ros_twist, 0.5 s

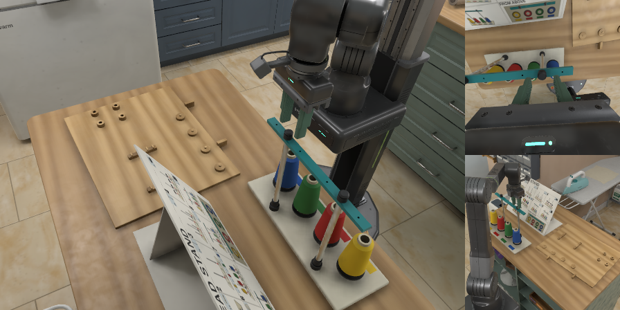R 497 250 281, 1 0 -100, -7 -100 0, 41. Base. Camera 902 659 764, -38 -58 -72, -86 52 4

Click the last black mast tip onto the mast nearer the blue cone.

twist: {linear: {x: -0.212, y: 0.012, z: 0.058}, angular: {x: 0.00, y: 0.00, z: 0.00}}
gripper: {position: 0.041}
cmd_vel: {linear: {x: 0.000, y: 0.000}, angular: {z: 0.000}}
